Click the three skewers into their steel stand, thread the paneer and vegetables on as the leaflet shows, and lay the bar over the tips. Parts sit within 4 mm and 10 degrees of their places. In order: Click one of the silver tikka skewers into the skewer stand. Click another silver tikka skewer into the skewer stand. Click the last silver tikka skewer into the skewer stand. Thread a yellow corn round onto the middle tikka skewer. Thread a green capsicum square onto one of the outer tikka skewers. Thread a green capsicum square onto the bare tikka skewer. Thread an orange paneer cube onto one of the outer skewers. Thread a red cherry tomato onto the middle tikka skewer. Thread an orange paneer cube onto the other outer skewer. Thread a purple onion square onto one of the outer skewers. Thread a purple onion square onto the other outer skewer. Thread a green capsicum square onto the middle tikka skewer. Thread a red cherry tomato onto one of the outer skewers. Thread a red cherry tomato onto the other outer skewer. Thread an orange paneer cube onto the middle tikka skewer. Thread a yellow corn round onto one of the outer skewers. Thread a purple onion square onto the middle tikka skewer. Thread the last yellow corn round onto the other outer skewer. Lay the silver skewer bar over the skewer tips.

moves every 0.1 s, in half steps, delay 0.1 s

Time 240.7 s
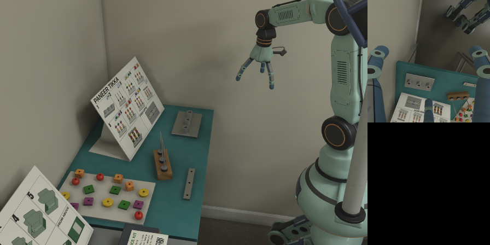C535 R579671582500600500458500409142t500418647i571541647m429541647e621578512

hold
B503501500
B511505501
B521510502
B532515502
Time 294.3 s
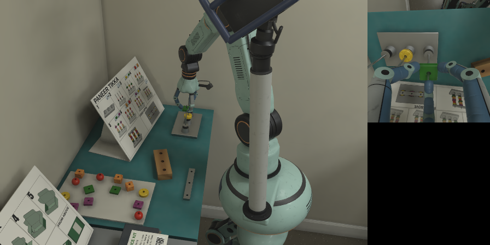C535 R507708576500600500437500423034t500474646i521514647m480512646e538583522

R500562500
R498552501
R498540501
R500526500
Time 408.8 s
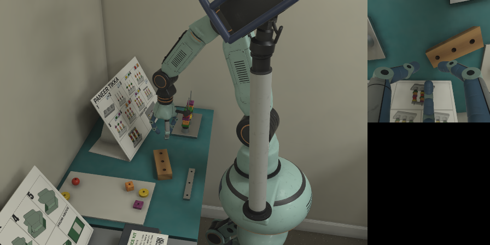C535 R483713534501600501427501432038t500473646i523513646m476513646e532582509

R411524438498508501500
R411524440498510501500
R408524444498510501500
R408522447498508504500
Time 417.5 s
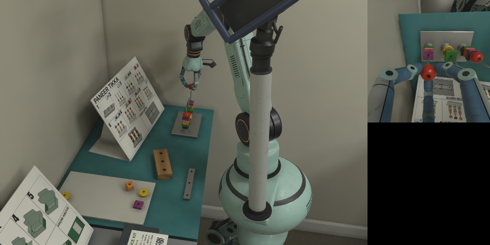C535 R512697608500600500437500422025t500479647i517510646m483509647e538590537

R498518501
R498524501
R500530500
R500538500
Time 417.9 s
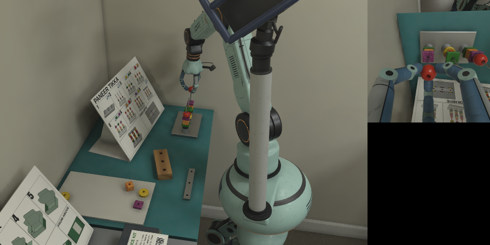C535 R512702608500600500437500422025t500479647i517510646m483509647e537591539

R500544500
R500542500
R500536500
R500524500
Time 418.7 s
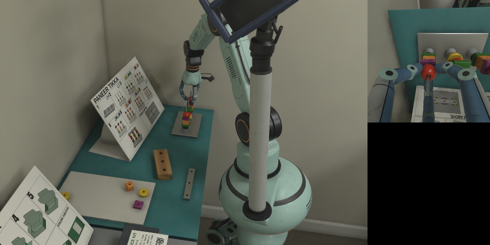C535 R512714608500600500437500422025t500479647i518510647m483510647e534596544

Rt500495500i504502500m495502500
Rt500495500i505502500m495503500
Rt500497500i503502500
hold
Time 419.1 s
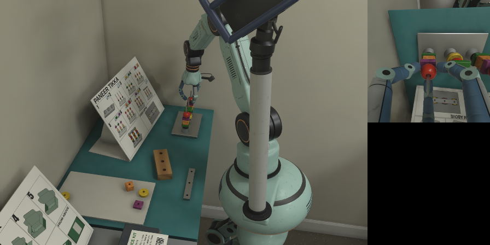C535 R512714608500600500437500422035t500474647i522512647m478512647e535595544

hold
Rm500501500
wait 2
R500488500
R500470500
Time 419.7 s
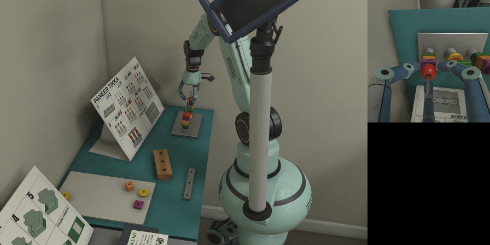C535 R512714608500600500437500422038t500473647i523513647m477513647e535595544

R501450497
R497436492
R487436472500504500500
R475448449500508500500t500497500i503502500m497502500
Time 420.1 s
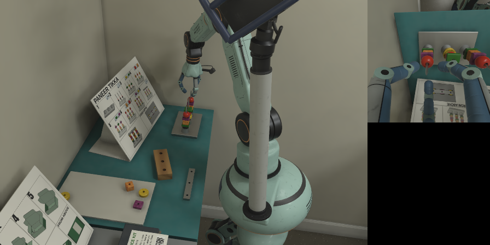C535 R511702606500600500437500423038t500473647i523513647m477514647e537591539

R465466425498510501500
R457486409498510501500m498501500
R455502403500512500500
R453512399498512501500
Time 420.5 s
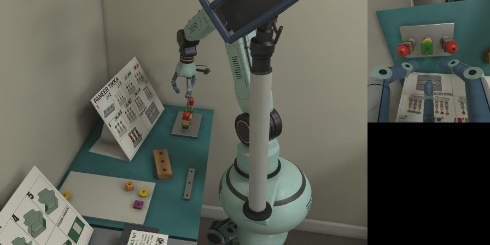C535 R503696589500600501431500428044t500470647i526515647m474515647e538585527

R455518403498512501500
R457522404497512499500
R455524403497510499500
R455528403498510501500
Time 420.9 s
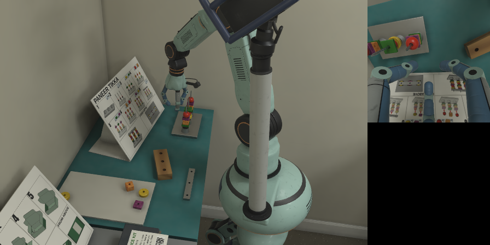C535 R493700567501600501425501434044t500470647i526515647m474515647e537582517

R454530404498512501500
R455530406498512501500
R455532406498512501500
R455534403497512502500
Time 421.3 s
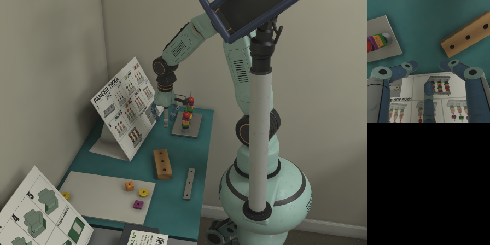C535 R483707546501600501419501441044t500470647i526515647m474515647e535582512

R457534404497510502500
R455534406498510501500
R455536406498512501500
R455534406498512501500
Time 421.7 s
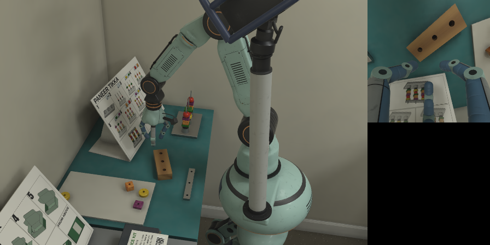C535 R474714525501600501414501448044t500470647i526515647m474515647e528584508

R455534406498512501500
R455534406498512501500
R454536404498512501500
R456534407497510502500
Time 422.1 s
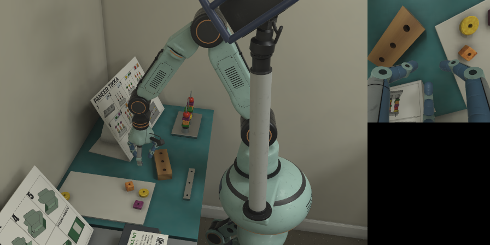C535 R464722504501600501410501456044t500470647i526515647m474515647e518588503

R461530418497510502500
R467524433498508501500
R477516456498506501500
R487508472
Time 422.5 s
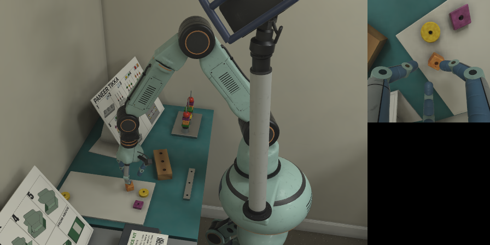C535 R457727488500600501407501463044t500470647i526515647m474515647e508594496

R494504487
hold
hold
hold
R500510500500498500500
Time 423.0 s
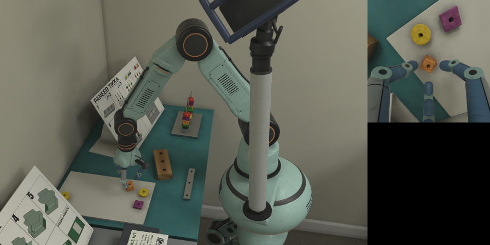C535 R455728485500600500407500463044t500470647i526515647m474515647e507595494

R499522498
R499528498500498500500
R500528500
R501522502
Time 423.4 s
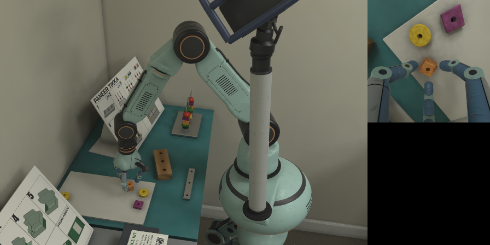C535 R455732485500600500407500462044t500470647i526515647m474515647e504597494

R500514500
R500506500
R500502500
hold
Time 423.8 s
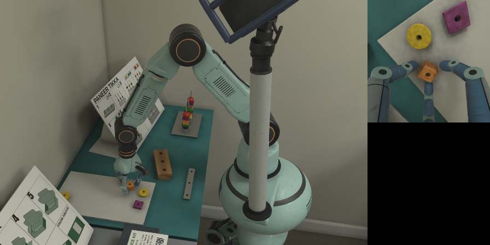C535 R455736485500600500407500462044t500470647i526515647m474515647e502599494

Rt500505500i496497500m505497500
hold
Rt500505500i496497500m505497500
Rt500505500i495498500m505497500
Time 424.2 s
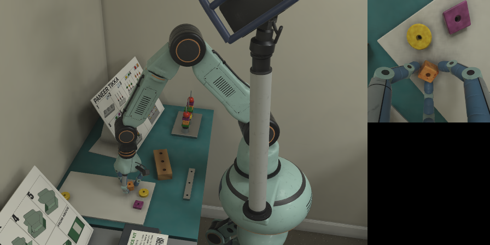C535 R455736485500600500407500462036t500474647i523513647m478513647e502599494

Rt500505500i495498500m505497500
Rt500505500i499500500m501500500
Rt500502499i496498498m504498498
Rt500505497i492495496m509495495
Rt500508496i487492494m513492494
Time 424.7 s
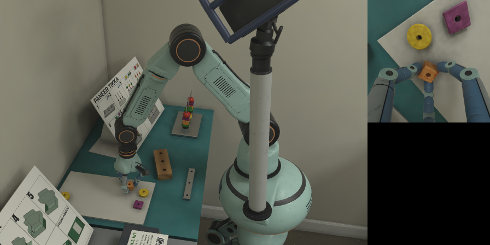C535 R455736485500600500407500462031t500478647i521512647m480512647e502599494

Ri488493495
Ri488494495m511494495
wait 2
R500498500
R500494500
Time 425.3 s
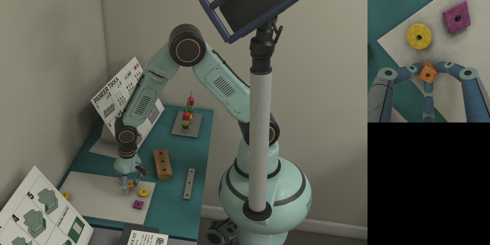C535 R455736485500600500407500462028t500478646i520511646m481510646e502599494

R500488500
R501482502
R509470514500502500500
R516456530500504500500
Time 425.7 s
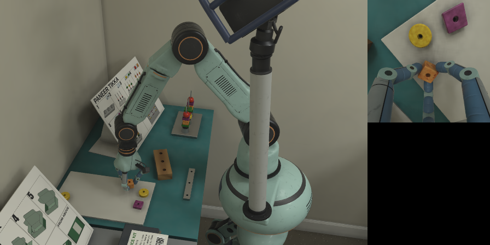C535 R456732486500600500407500462028t500478646i520511646m481510646e504598494

R526448552500508500500
R537446574500512500500
R543450584500514500500
R544456588501514497500
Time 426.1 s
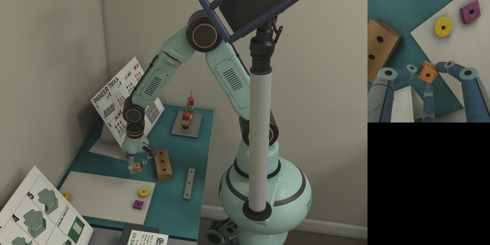C535 R462721499499600500405499469028t500478646i520511646m481510646e514590499

R545460590501512497500
R546462592502514499500i488495495m512496495
R547464593502514499500
R547466593502514499500
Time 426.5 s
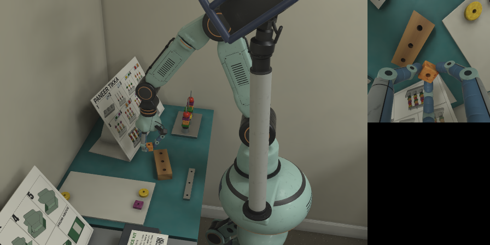C535 R472712518499600499402499479028t500479646i520511646m481511646e527584505

R547468593502514499500
R547470593502514499500
R546472596502514499500
R546472596503514498500
